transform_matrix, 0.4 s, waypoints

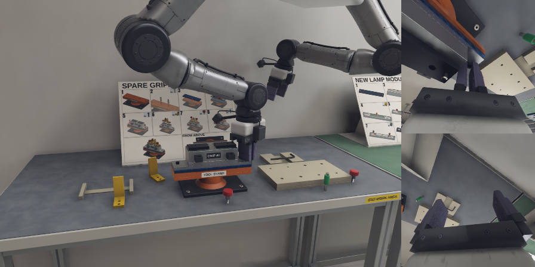R 189 -233 209, 23 0 -97, 0 -100 0, 94. L 115 144 90, 0 0 -100, -18 -98 0, 9. Base. Camera -243 880 392, 55 -78 -28, -82 -58 0
right matrix: 0.974 -0.002 0.226 0.189 -0.001 -1.000 -0.004 -0.233 0.226 0.004 -0.974 0.209; gripper: 0.094
left matrix: 0.984 -0.178 0.000 0.115 -0.178 -0.984 -0.003 0.144 0.001 0.003 -1.000 0.090; gripper: 0.009
base: 0.000 0.000 0.000

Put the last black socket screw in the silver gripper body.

right matrix: 0.974 -0.002 0.226 0.189 -0.001 -1.000 -0.003 -0.233 0.226 0.003 -0.974 0.209
left matrix: 0.766 -0.643 -0.005 0.116 -0.643 -0.766 0.007 0.151 -0.008 -0.002 -1.000 0.090; gripper: 0.024
